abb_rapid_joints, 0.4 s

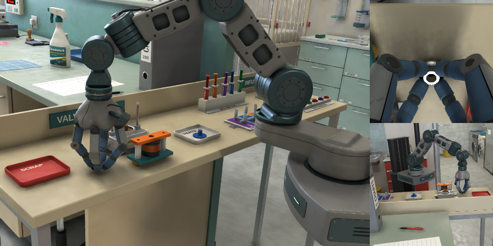R joints 37 -47 35 89 0 56 9, 622 -28 24, -1 0 -100, 100 1 -1, 20, tips 0 -19 156, 19 0 156, 0 19 156, -20 0 157. Torso joints 589. Base. Camera 437 852 439, -1 -94 -33, -100 -1 6
MoveAbsJ [37.0,-46.6,34.7,89.2,0.3,56.5,9.0], vmax, fine, tool0;
g_MoveTo 19.6;
Set_thumb [0.0,-19.1,156.4];
Set_index [19.0,0.0,156.2];
Set_middle [0.0,19.5,156.4];
Set_ring [-19.5,0.0,157.0];
Set_torso [589.1];
Set_base [0.0,0.0,0.0];

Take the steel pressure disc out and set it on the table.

MoveAbsJ [37.3,-46.7,35.0,89.7,0.1,55.5,9.0], vmax, fine, tool0;
g_MoveTo 28.9;
Set_thumb [0.0,-24.9,156.8];
Set_index [24.0,0.0,156.5];
Set_middle [0.0,25.3,156.7];
Set_ring [-25.1,0.0,157.2];
